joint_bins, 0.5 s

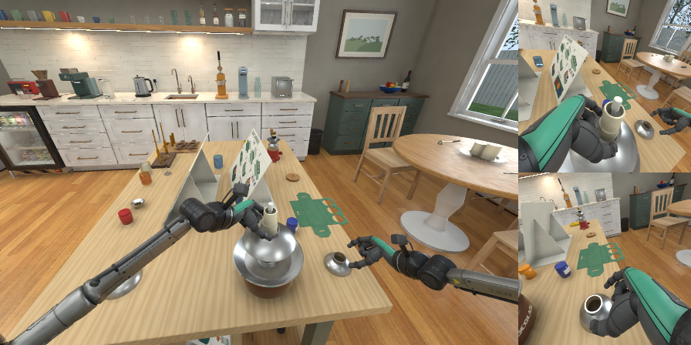R joints 52 79 -87 90 -113 -5 -108, 509 -391 67, 34 63 -70, 88 -48 0, 43, tips 15 7 124, 15 86 126, 6 44 74, -10 40 66, -22 39 60. L joints 53 20 -57 89 54 -47 56, 533 -116 205, -16 -69 -71, -98 22 1, 32, tips 15 -14 124, 15 -77 125, 6 -45 62, -10 -43 56, -22 -42 51. Torso joints 298. Base. Camera 124 -16 619, 86 -15 -49, -17 -99 1

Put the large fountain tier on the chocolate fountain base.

128 128 128 128 128 128 128 114 128 128 128 128 128 128 128 128 128 128 128 128 128 128 128 126 128 127 126 127 130 126 44 128 128 128 128 128 128 128 128 128 128 128 128 128 128 128 128 128 128 128
